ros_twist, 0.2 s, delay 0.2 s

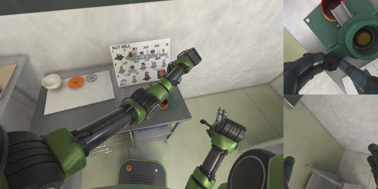R 388 -392 106, 69 -38 -62, 55 -30 78, 126, tips 0 -75 146, 12 74 147, -12 74 147. L 632 -160 135, -3 -6 -100, 47 88 -7, 22, tips 0 21 145, 12 -18 146, -12 -18 146. Base. Camera 105 2 778, 54 4 -84, 7 -100 0

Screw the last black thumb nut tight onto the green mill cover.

right_twist: {linear: {x: 0.000, y: 0.000, z: 0.000}, angular: {x: 0.00, y: 0.00, z: 0.00}}
right_gripper: {position: 0.126}
right_thumb: {thumb_x: 0.000, thumb_y: 0.000, thumb_z: 0.000}
right_index: {index_x: 0.000, index_y: 0.000, index_z: 0.000}
right_middle: {middle_x: 0.000, middle_y: 0.000, middle_z: 0.000}
left_twist: {linear: {x: 0.001, y: -0.003, z: -0.003}, angular: {x: 0.02, y: 0.02, z: -2.15}}
left_gripper: {position: 0.003}
left_thumb: {thumb_x: 0.000, thumb_y: 0.007, thumb_z: 0.007}
left_index: {index_x: 0.000, index_y: -0.009, index_z: 0.008}
left_middle: {middle_x: 0.000, middle_y: 0.000, middle_z: 0.000}
cmd_vel: {linear: {x: 0.000, y: 0.000}, angular: {z: 0.00}}
